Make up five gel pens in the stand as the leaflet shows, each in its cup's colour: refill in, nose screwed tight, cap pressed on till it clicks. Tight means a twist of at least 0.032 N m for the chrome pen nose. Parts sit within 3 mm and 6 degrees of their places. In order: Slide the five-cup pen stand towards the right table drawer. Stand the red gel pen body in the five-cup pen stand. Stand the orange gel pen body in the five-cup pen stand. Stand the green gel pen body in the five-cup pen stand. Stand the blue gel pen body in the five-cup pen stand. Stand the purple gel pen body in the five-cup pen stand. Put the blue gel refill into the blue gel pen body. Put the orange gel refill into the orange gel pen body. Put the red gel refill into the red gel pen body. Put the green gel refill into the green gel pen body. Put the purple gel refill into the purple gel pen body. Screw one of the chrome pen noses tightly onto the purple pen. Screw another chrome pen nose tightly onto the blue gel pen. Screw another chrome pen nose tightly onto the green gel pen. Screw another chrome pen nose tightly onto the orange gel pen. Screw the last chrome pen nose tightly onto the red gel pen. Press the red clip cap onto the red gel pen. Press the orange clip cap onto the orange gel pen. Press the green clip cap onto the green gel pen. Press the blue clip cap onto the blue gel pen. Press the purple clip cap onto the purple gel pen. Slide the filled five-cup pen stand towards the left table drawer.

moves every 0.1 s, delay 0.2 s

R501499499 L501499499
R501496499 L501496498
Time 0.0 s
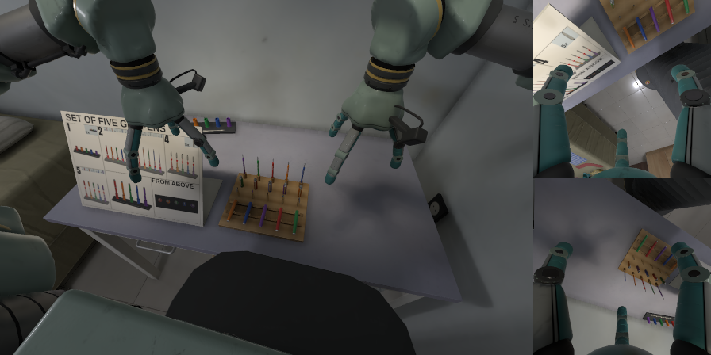C549 R544574329500600500403500524142t500418647i571541647m429541647e604529295 L454573330500600500597500476142t500582647i571459647m429459647e389533315 E514549

R501489498e499492501 L501489498e501491501
R500480498e499482501 L501480498e501482501
R500471498e499474500 L501471499e501473501
R500468498e499471500 L501468499e502471501
R501470499e499472500 L500469499e502472501
R501472499e499474500 L500471499e502474501
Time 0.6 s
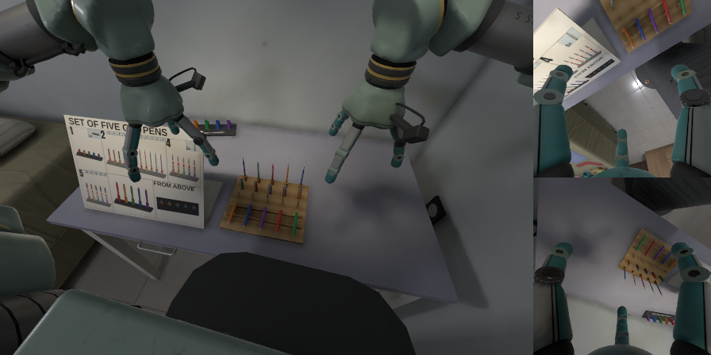C549 R544573329500600500403500524142t500418647i571541647m429541647e604527295 L455572330500600500597500476142t500582647i571459647m429459647e389531315 E514549

R501477499e500478501 L501476499e501478502
R501485499e501485502 L501485498e500483502
Le500492502
hold
hold
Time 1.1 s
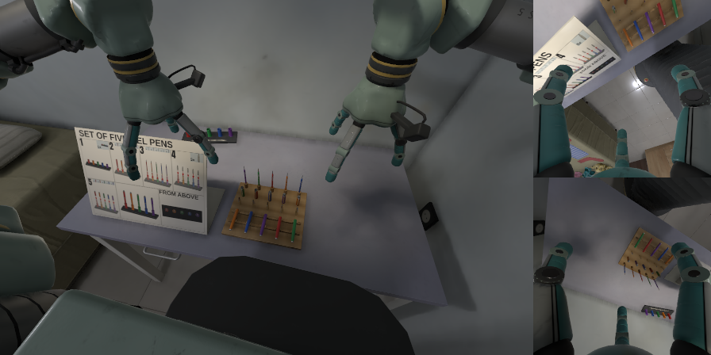C549 R544574329500600500403500524142t500418647i571541647m429541647e604528295 L454573330500600500597500476142t500582647i571459647m429459647e389533315 E514549

hold
L501497499
hold
B500501502
B501504510
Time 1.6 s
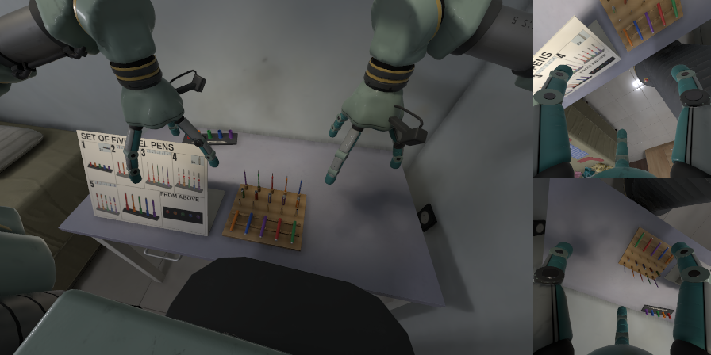C549 R544574329500600500403500524142t500418647i571541647m429541647e604529295 L454573330500600500597500476142t500582647i571459647m429459647e389534315 E514549

B501510523
B502516537
B503522549
B503526560
B502530568
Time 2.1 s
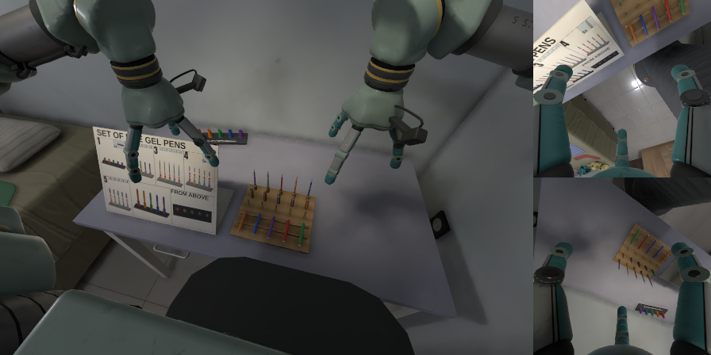C549 R544574329499600500403499524142t500418647i571541647m429541647e599529298 L454573330500600500597500476142t500582647i571459647m429459647e384534314 E514549

B503532573
B503533575
B503533575
B502531573
B502529567
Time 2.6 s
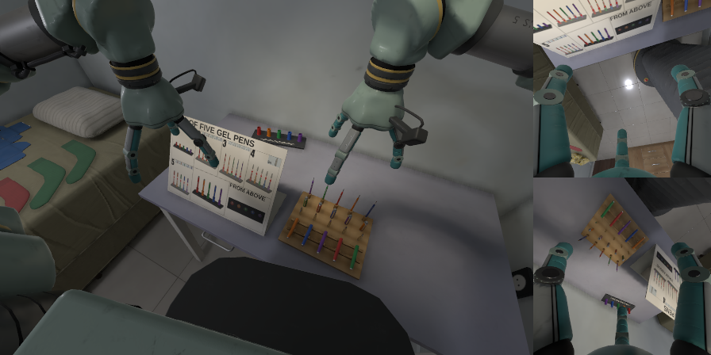C549 R544574329500600500403500524142t500418647i571541647m429541647e600529298 L454573330500600500597500476142t500582647i571459647m429459647e385534312 E514549

B502525558
B503521548
B502515536
R503499498 B501510522
B501504510
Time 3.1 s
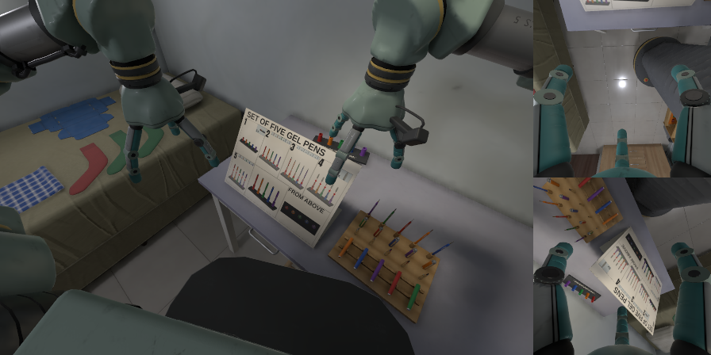C549 R545574329500600500403500524142t500418647i571541647m429541647e604529296 L455573330500600500597500476142t500582647i571459647m429459647e389533315 E514549

B504504512
B510508526
B516514542
B520519556
B523523564
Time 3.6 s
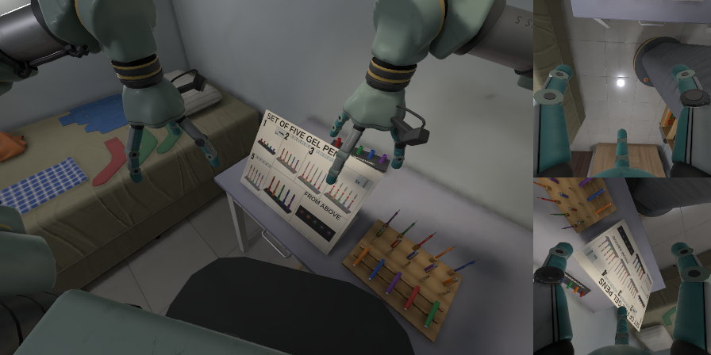C548 R544574330499600500403499524142t500418647i571541647m429541647e600529300 L454572330499600500597501476142t500582647i571459647m429459647e385534317 E514549

B524525568
B523523565
B520520557
B516515545
B510510529
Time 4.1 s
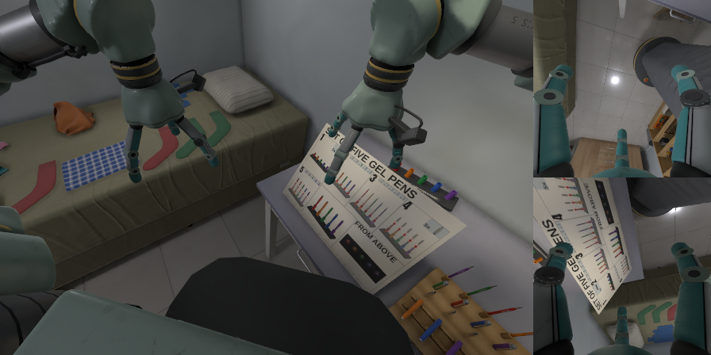C549 R544574328500600499403500524142t500418647i571541647m429541647e603529297 L455574329500600499597499476142t500582647i571459647m429459647e387534313 E514549

B505504513
B509501510
B520500519
B530500529
B534501534
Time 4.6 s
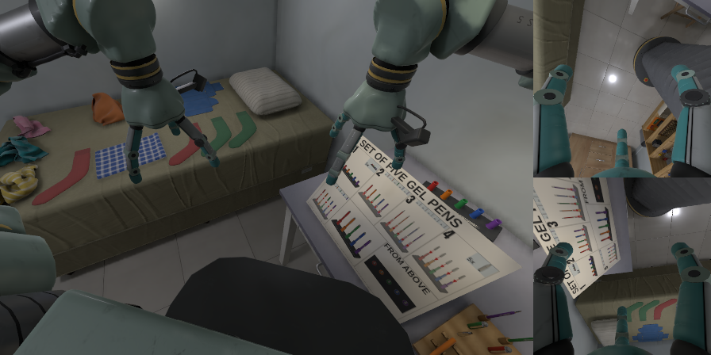C548 R545573329500600500403500524142t500418647i571541647m429541647e604529299 L455572330500600500597500476142t500582647i571459647m429459647e389534318 E514549

B533502531
B524501523
B511500511
hold
hold
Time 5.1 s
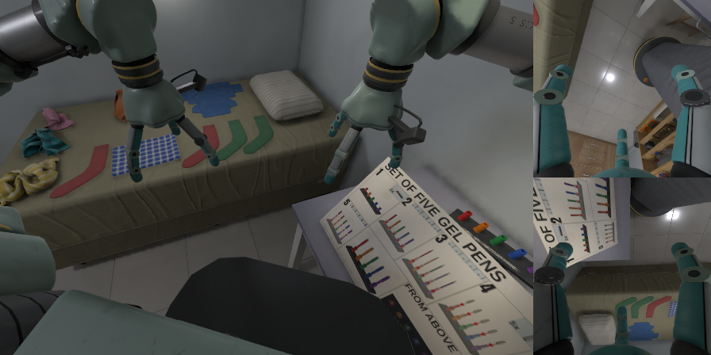C549 R544575328500600498403500524142t500418647i571541647m429541647e604528291 L454574329500600499597500476142t500582647i571459647m429459647e388533311 E514549

hold
hold
hold
hold
hold
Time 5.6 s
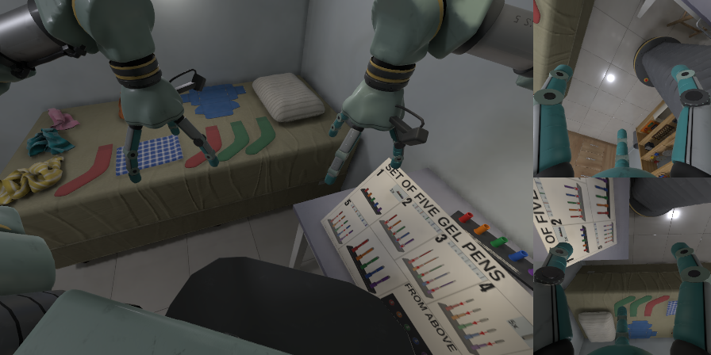C549 R544574329500600500403500524142t500418647i571541647m429541647e604529296 L455573330500600500597500476142t500582647i571459647m429459647e389534317 E514549

hold
hold
hold
hold
hold
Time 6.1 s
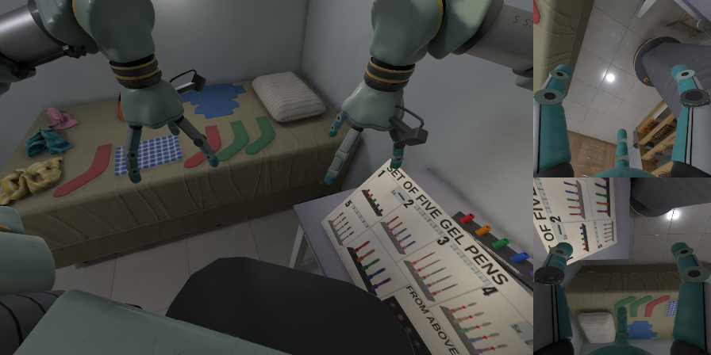C549 R544574329500600500403500524142t500418647i571541647m429541647e604529295 L454573330500600500597500476142t500582647i571459647m429459647e389534316 E514549

E498500
E483498
E456495
E422490
E390487
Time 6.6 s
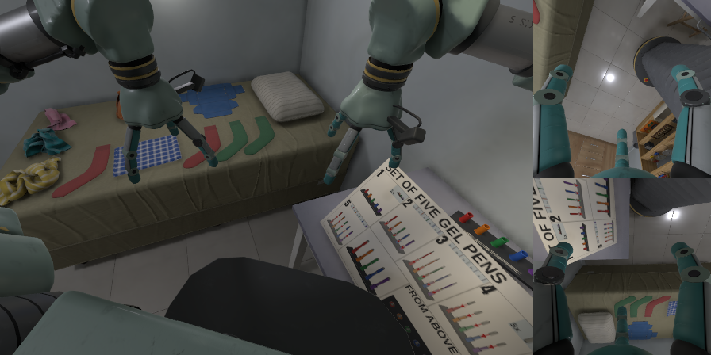C549 R540574330500600500402500521142t500418647i571541647m429541647e602529298 L451573328500600500598500479142t500582647i571459647m429459647e386534311 E512549

E368484
E359483
E365484
E384486
E415490
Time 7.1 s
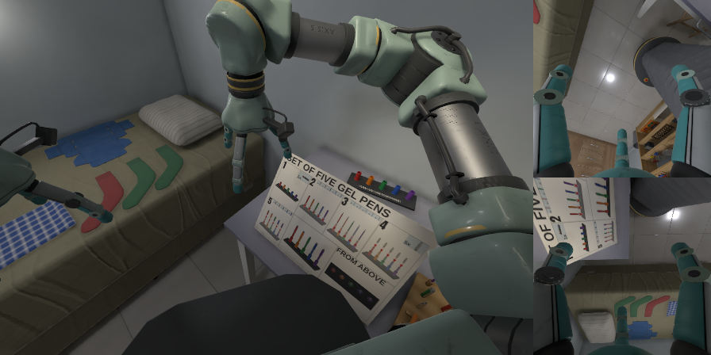C544 R476576335500600500408500461142t500418647i571541647m429541647e544530344 L404575281500600500592500540142t500582647i571459647m429459647e361535230 E476545

hold
hold
hold
hold
hold
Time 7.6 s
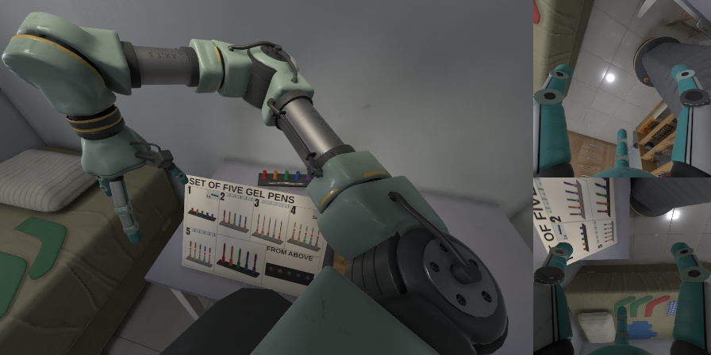C542 R440576319500600500428500430142t500418647i571541647m429541647e501531352 L393575244500600500572500570142t500582647i571459647m429459647e370536180 E455542

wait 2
R509499507500501500500t500506500i495497500m505497500
R517500515501502500500t500512500i490494500m510494500
R530502527501504500500t500511500i490494500m510494500
R539503536502506501500t500509499i491495499m509495499
R548504545502507501500t500506500i491495500m509495500
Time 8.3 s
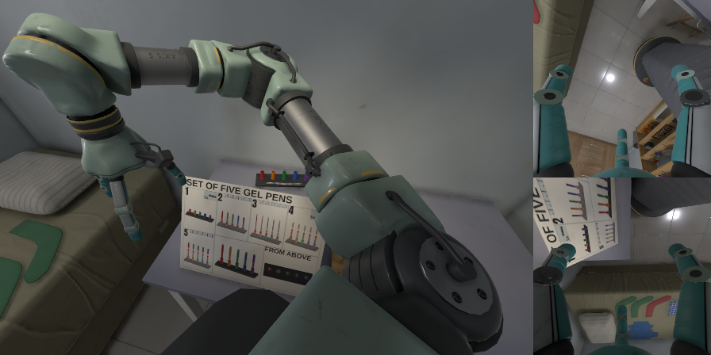C542 R443577322500600500428500431130t500427647i563536647m437536647e506531354 L393575243500600500571500570142t500582647i571459647m429459647e371536180 E455542

R553504550502508501500t500505500i490495500m510495500
R555505552502508500500t500506500i490494500m510494500
R556505553502509500500t500507500i490494500m510494500
R556505553502509500500t500508500i490494500m510494500
R556505552503509500500t500508500i490494500m510494500
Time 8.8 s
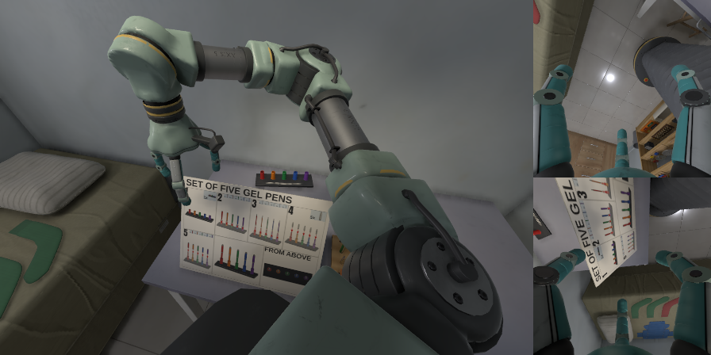C542 R463579341499600503421501439102t500437647i549529647m451529647e532534360 L392575243500600500571500570142t500582647i571459647m429459647e370536179 E455542

R556504552503508500500t500508500i490494500m510494500
R556504552503508500500t500508500i490494500m510494500
R556505553503509500500t500508500i489494500m511494500
R555505553503509500500t500511500i489494500m511494500
R555505552502509500500t500512500i489494500m511494500
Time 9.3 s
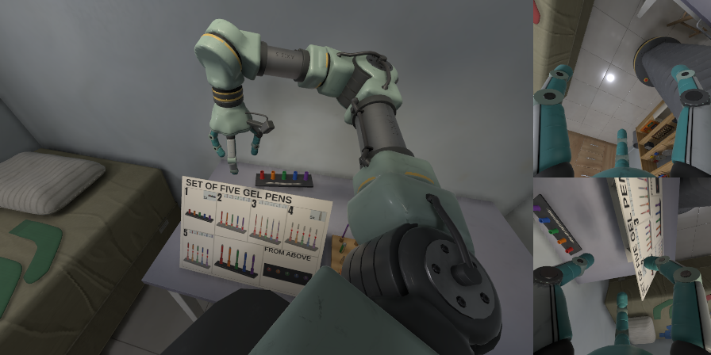C542 R486581364499600506414502449071t500450647i535520647m465520647e558537358 L392575243500600500571500570142t500582647i571459647m429459647e370536179 E455542

R554506552502508500500t500512500i495497500m506496500
R553509551503508500500t500512500i495497500m505497500
R551514550503508500500t500513500i496498500m503498500
R548520548503507499500t500503499i494497498m506497498
R546527546502507499500t500513495i481489491m519489491
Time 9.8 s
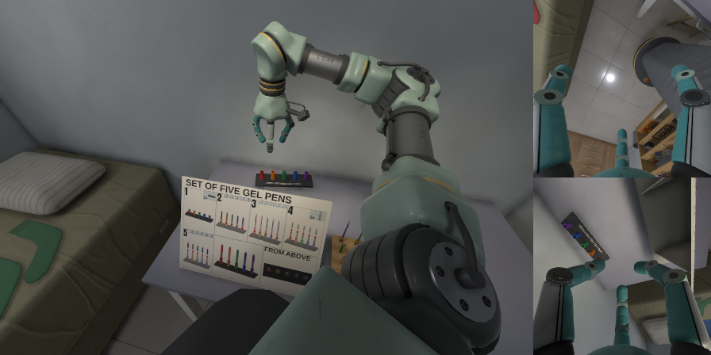C542 R508585386499600509408503461041t500468647i523514647m477513647e573542354 L392575243500600500571500570142t500582647i571459647m429459647e370536180 E455542

R542534543502506500500t500503499i497498499m503498499
R539540542502505500500t500512497i489493495m511494495
R536546540502505500500t500497502i510505504m490506504
R534551539502504500500t500498502
R533555537502504500500
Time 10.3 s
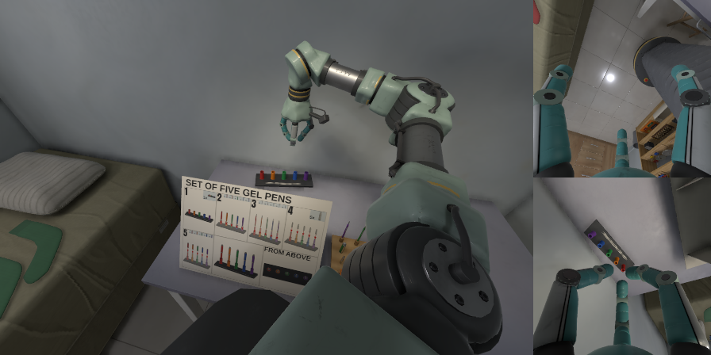C542 R526598405500599511405504469014t500480644i511506643m489506643e578549352 L392575243500600500571500570142t500582647i571459647m429459647e370536180 E455542

R532556537502504500500m496502502e489515506
R531557537502504500500e482516509
R530557536502504500500
R525556530502503500500
R519553522502502500500
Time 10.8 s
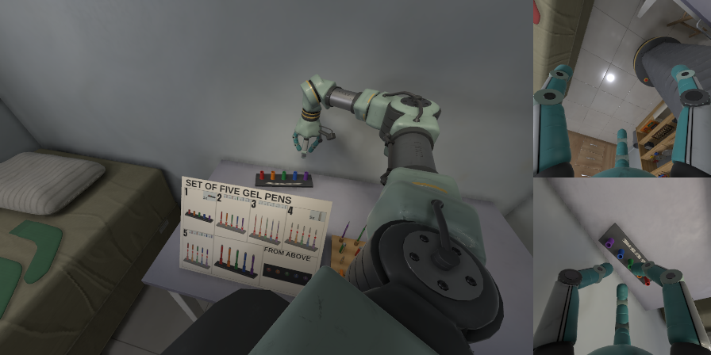C542 R540622422501599512403504475032t500476646i521512646m479512647e573556354 L392575243500600500571500570142t500582647i571459647m429459647e370536179 E455542

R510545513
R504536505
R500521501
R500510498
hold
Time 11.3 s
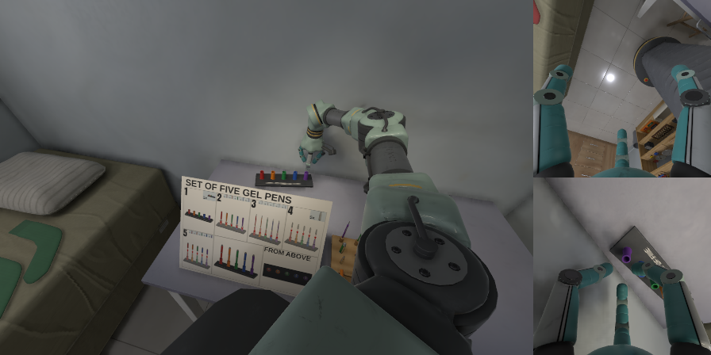C542 R547642430502599513403505477032t500476646i521512646m479512647e565564357 L392575243500600500571500570142t500582647i571459647m429459647e370536179 E455542

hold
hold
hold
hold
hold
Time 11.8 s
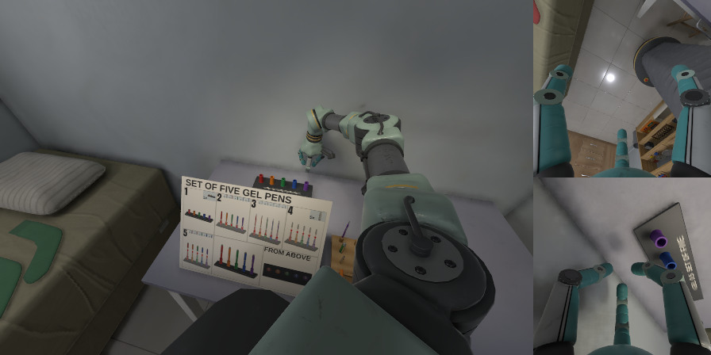C542 R547644430502599514403505477032t500476646i521512646m479512647e565565357 L392575243500600500571500570142t500582647i571459647m429459647e370536179 E455542

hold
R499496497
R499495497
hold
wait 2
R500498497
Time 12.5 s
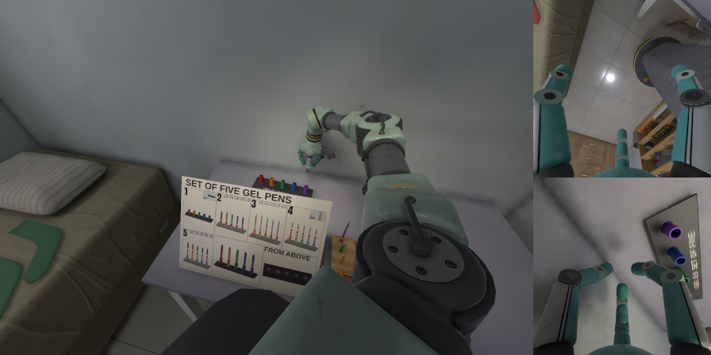C542 R546644429502599514403505477032t500476646i521512646m479512647e566565357 L392575243500600500571500570142t500582647i571459647m429459647e370536179 E455542

R499499491499500500500
R498500483498500501500
R496502472496500501500
R494503464494501501500
R493503458493500501500
R493503457492500501500
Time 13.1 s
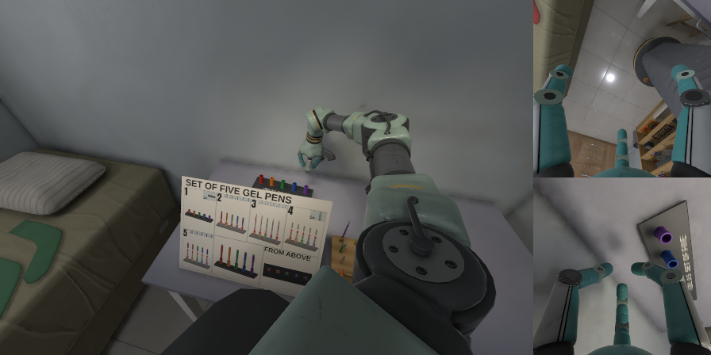C542 R546644424501599511403503477032t500476646i521512646m479512647e572563354 L392575243500600500571500570142t500582647i571459647m429459647e370536179 E455542

R494503462493500501500
R494502470494500501500
R496500481
R498499490
hold
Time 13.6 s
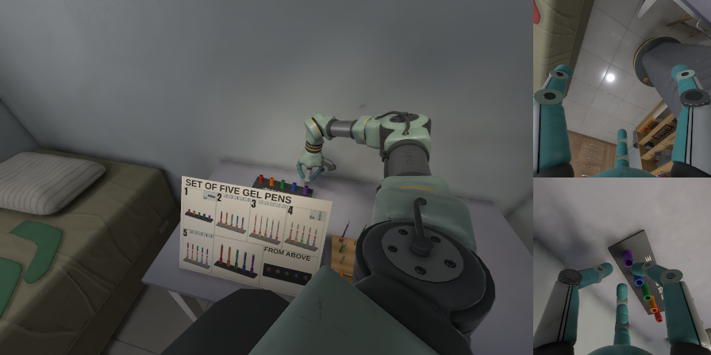C542 R543646409500600501403500477032t500476646i521512646m479512647e578562351 L392575243500600500571500570142t500582647i571459647m429459647e370536180 E455542

hold
hold
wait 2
R500504499
R501511499500500499500
R501518499
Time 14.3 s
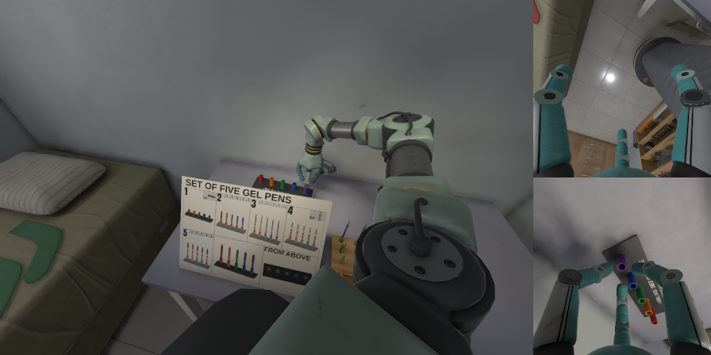C542 R542647407499600500403500477032t500476646i521512646m479512647e579562351 L392575243500600500571500570142t500582647i571459647m429459647e370536180 E455542

R501521499
R500520499
R500516499
R500509499
hold
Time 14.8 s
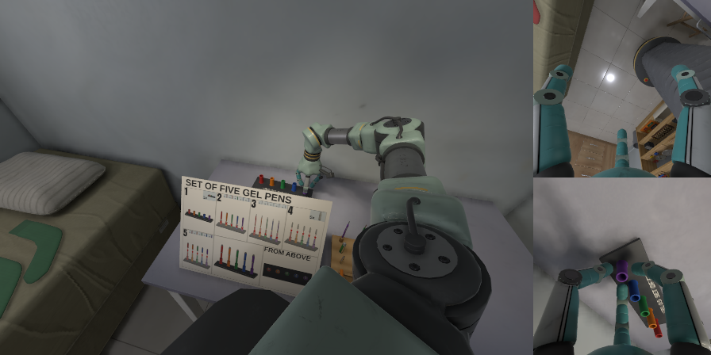C542 R543655407500600500403500477032t500476646i521512646m479512647e576566352 L392575243500600500571500570142t500582647i571459647m429459647e370536179 E455542

hold
hold
Rt500504500i497499500m504498500
Rt500505500i496498500m505497500
Rt500505500m505497500
Rt500505500i496498500m505497499
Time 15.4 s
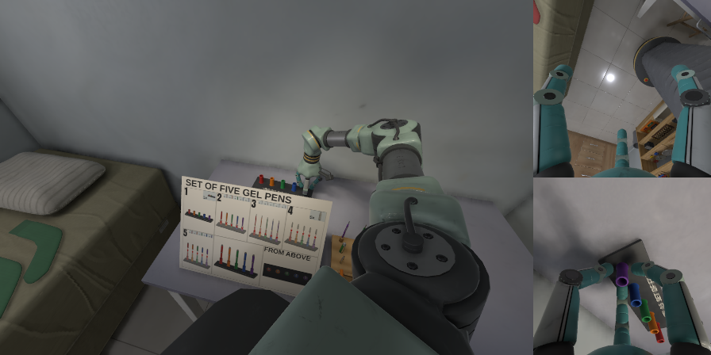C542 R543656407500600500403500477027t500479647i519511646m482510647e575566352 L392575243500600500571500570142t500582647i571459647m429459647e370536179 E455542

Rt500505500i496498500m505497499
Rt500505500m505497500
Rt500505500i496498500m500500501
Rt500499500m499500500
Rt500499499i499499500
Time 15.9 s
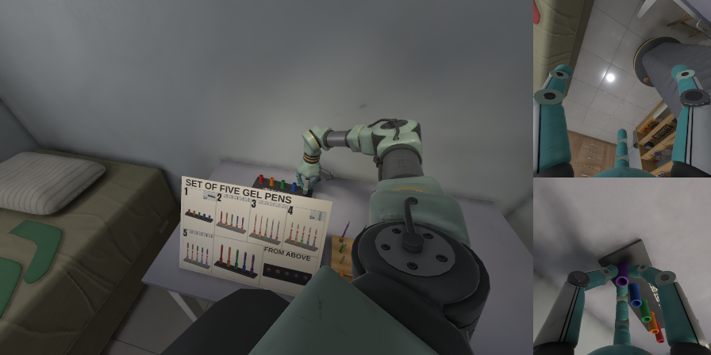C542 R543656407500600500403500477016t500485647i514508647m486508648e575566352 L392575243500600500571500570142t500582647i571459647m429459647e370536179 E455542

Rt500509495i491495495m513493493
Rt500516492i484490489m521488488
Rt500515494i485491491m519490490
Rt500516492i483490489m520489488
hold
Rt500515492m520488488
L500499498
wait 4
R501498499
R504498500500496500500
R509498502500492500500
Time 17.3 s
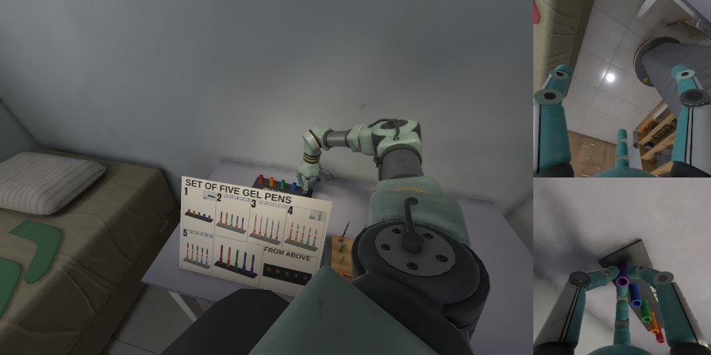C542 R543657407500600500403500477012t500486646i512507646m488507647e575566352 L392575243500600500571500570142t500582647i571459647m429459647e370536179 E455542

R513498505500488500500
R517498507500487500500t500516492i480487487m522486485
R519498508501486499500t500516491i478484484m525484482
R521498508501486499500t500518490i476482482m528482479
R522498507501485499500t500517490
